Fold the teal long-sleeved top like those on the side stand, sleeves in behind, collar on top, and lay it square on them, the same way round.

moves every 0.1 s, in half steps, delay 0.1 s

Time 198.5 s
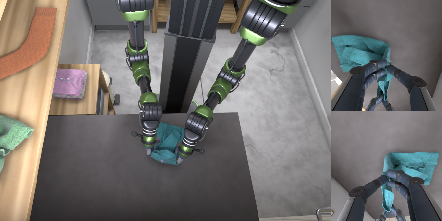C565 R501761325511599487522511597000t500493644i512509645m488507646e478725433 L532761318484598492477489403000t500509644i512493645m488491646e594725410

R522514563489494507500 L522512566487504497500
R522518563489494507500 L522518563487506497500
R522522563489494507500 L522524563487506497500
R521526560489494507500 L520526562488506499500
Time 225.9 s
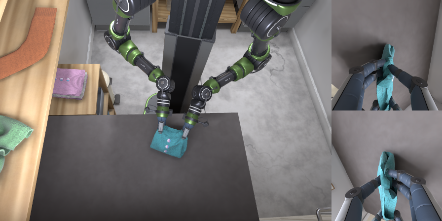C565 R511765347498589455511545589006t500488644i512511646m488511646e453717450 L539764341482589458471455416004t500511644i512490646m488490646e625715429

R491448460482504501500 L491450460485496506500
R491448460483506499500 L491448463487494507500
R491448463484506498500t500503499m500498499 L491448463487494507500
R490446464486506499500 L493446464488494509500t500497499i500502499
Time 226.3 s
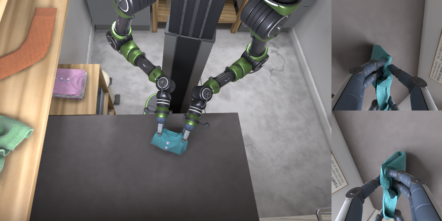C565 R509757341497585447513553584006t500488645i512511646m488511646e456718450 L538757334480585451475447419004t500511644i512490646m488490646e622716429

R492446465486504499500 L492446465488496509500
R492444468487504500500 L493444467489496507500
R494444469488504499500 L494444469491496505500
R493444474490502500500 L493444474491498505500
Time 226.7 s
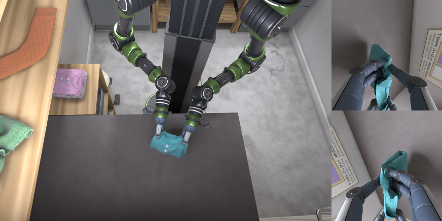C565 R508748335496581441516559579006t500488645i512511646m488511646e459719449 L537748329477581446479441422003t500510644i512491646m488490646e619718428

R495446478 L495446478492498504500
R495452483494502501500 L496452482
R497456485 L497456485494500501500
R496464489496500502500 L497464490
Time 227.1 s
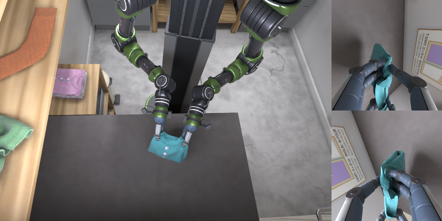C565 R507739331495578438517562577006t500488645i512511646m488511646e462720447 L536739324476578442482438424003t500510644i512491646m488490646e615719427

R499470492 L498470493
R498480496 L500480497
hold
L500494500
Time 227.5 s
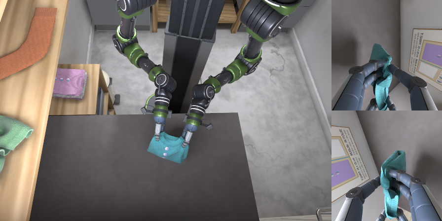C565 R506735329495577437516563576006t500488645i512511646m488511646e463720447 L535735323476577441481437425003t500510644i512491646m488490646e614719426

R502498501
hold
hold
hold
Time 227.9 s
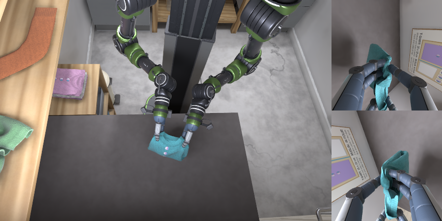C565 R506735329495577437516563576006t500488645i512511646m488511646e463720447 L535734323476577441481437425003t500510644i512491646m488490646e614720426

hold
hold
hold
hold
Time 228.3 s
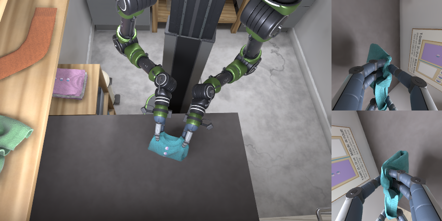C565 R506735329495577437516563576006t500488645i512511646m488511646e463720447 L535734323476577441481437425003t500510644i512491646m488490646e614720426

hold
hold
hold
hold
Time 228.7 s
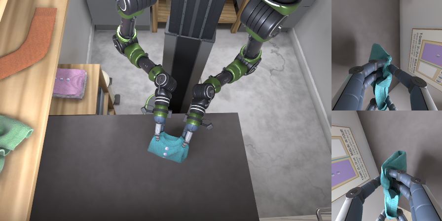C565 R506735329495577437516563576006t500488645i512511646m488511646e463720447 L535734323476577441481437425003t500510644i512491646m488490646e614720426

hold
hold
hold
hold
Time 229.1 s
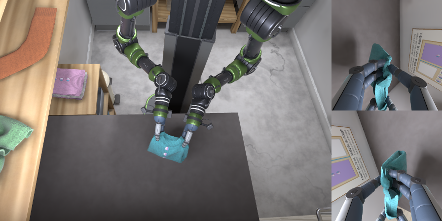C565 R506735329495577437516563576006t500488645i512511646m488511646e463720447 L535734323476577441481437425003t500510644i512491646m488490646e614720426

hold
hold
hold
hold
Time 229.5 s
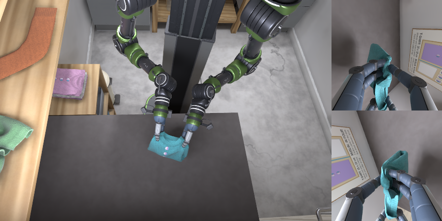C565 R506735329495577437516563576006t500488645i512511646m488511646e463720447 L535734323476577441481437425003t500510644i512491646m488490646e614720426

hold
hold
hold
hold
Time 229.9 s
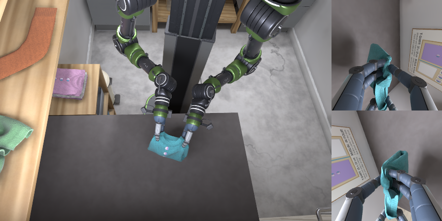C565 R506735329495577437516563576006t500488645i512511646m488511646e463720447 L535734323476577441481437425003t500510644i512491646m488490646e614720426

hold
hold
hold
B500500497
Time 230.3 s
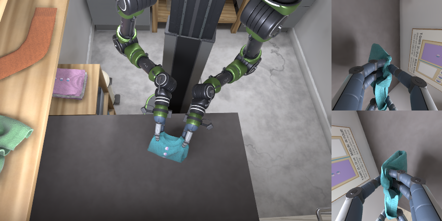C565 R506735329495577437516563576006t500488645i512511646m488511646e463720447 L535734323476577441481437425003t500510644i512491646m488490646e614720426

B501499490
B502499482
B504499475
B505500467
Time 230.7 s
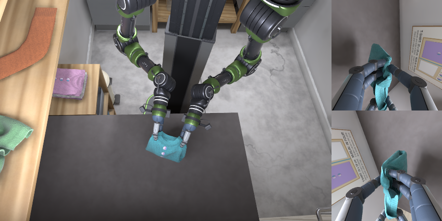C565 R504734330493577437518563575006t500488645i512511646m488511646e463720448 L532734323475577441480436426003t500510644i512491646m488490646e614719424

B505499460
B506499453
B507498447
B507499440
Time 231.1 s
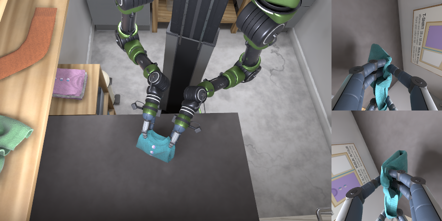C565 R489735333485577438528563572006t500488645i512511646m488511646e465720457 L517734322467577445470437429003t500510644i512491646m488490646e610720410

B508498435
B509498430
B510498426
B509498423
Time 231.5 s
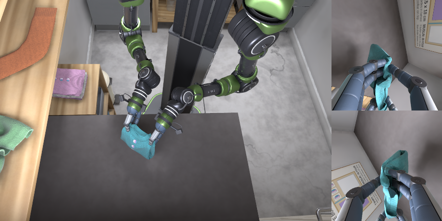C565 R472734340475577442540563567006t500488645i512511646m488511646e468720465 L497734324458577452458436435003t500510644i512491646m488490646e605720397

B510497420
B511497417
B511498415
B510498414
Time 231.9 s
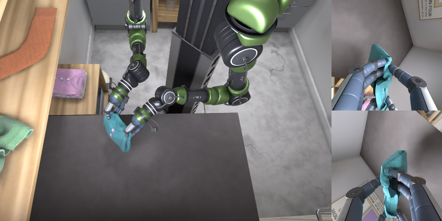C565 R450734354462577449554563555006t500488644i512511646m488511646e476720476 L471734333448577463444437446003t500510644i512491646m488490646e593720378

B511497414
B511497414
B511497415
B510498417
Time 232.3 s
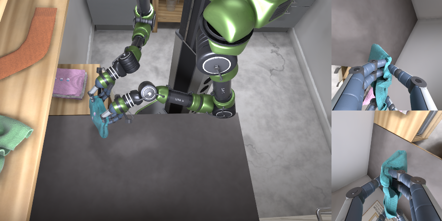C565 R431734374450577460566563540005t500489644i512511646m488511646e487720487 L446734349441577477433437462003t500510644i512491646m488490646e575720362

B510498420
B509498424
B509498428
B509498432
